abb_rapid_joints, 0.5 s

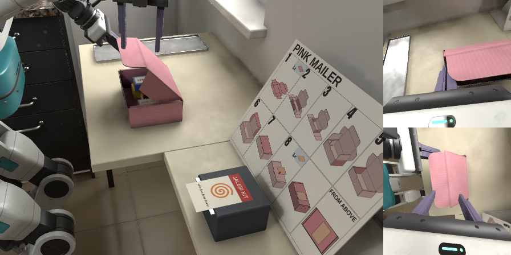R joints 121 24 -107 88 125 -82 -16, 455 -66 214, -6 14 -99, 96 -26 -10, 75. L joints 87 31 -94 132 44 -96 98, 453 84 106, 65 -1 -76, -4 -100 -2, 2. Torso joints 266. Base. Camera 337 -970 607, 22 78 -59, 96 -27 1
T_ROB_R: MoveAbsJ [120.6,24.3,-107.4,88.3,125.1,-82.5,-16.1], vmax, fine, tool0;
T_ROB_R: g_MoveTo 75.1;
T_ROB_L: MoveAbsJ [86.9,31.0,-93.8,132.4,44.3,-95.6,97.8], vmax, fine, tool0;
T_ROB_L: g_MoveTo 1.7;
Set_torso [266.3];
Set_base [0.0,0.0,0.0];

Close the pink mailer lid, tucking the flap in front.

T_ROB_R: MoveAbsJ [113.8,15.8,-106.0,80.0,124.1,-84.3,-29.6], vmax, fine, tool0;
T_ROB_L: MoveAbsJ [86.5,31.0,-94.3,132.7,43.0,-95.6,98.3], vmax, fine, tool0;
T_ROB_L: g_MoveTo 13.7;
Set_base [0.0,-0.1,0.0];
